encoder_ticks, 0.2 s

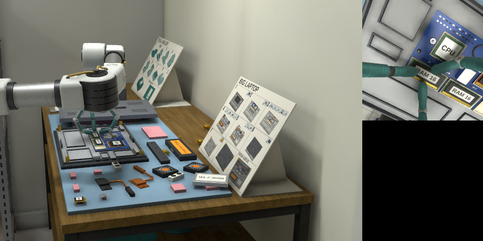R joints 108 22 -84 99 -86 94 -11, 513 49 19, 0 6 -100, -2 -100 -5, 24, tips 0 -16 167, 18 11 167, -15 9 167. Torso joints 162. Base. Camera 254 -1649 553, 31 91 -27, 95 -32 1
3275,2296,1094,3173,1073,3115,1919,24,0,-16,167,18,11,167,-15,9,167,162,0,0,2048

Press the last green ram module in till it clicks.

3287,2278,1083,3165,1071,3139,1928,19,0,-11,167,19,11,167,-11,6,167,162,0,0,2048
